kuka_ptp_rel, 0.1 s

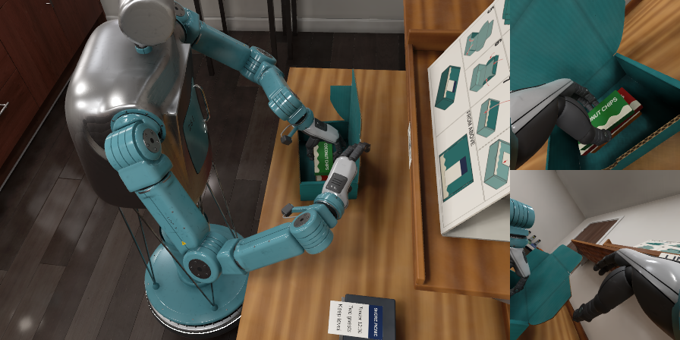R joints 30 25 9 100 96 -68 -51, 538 -213 1104, 44 67 -60, 31 52 80, 86, tips 15 -4 125, 21 97 125, 4 98 125. L joints 55 10 -67 101 15 -96 68, 484 -2 913, 0 0 -100, -100 0 0, 49, tips 14 -11 124, 21 -75 125, 5 -76 125. Torso joints 330. Base. Camera 420 -953 1977, -10 65 -76, 99 4 -10

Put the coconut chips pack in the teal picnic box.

R: PTP_REL {A1 0.87, A2 -1.05, A3 -1.61, A4 -0.23, A5 -1.45, A6 1.12, A7 0.43}
L: PTP_REL {A1 0.02, A2 -0.09, A3 -0.05, A4 0.00, A5 -0.05, A6 -0.10, A7 0.04}
L: GRIP(47.9)
L: SET_thumb({thumb_x -0.5, thumb_y 3.6, thumb_z 0.0})
L: SET_index({index_x 0.0, index_y -2.1, index_z 0.0})
L: SET_middle({middle_x 0.0, middle_y -1.6, middle_z 0.0})
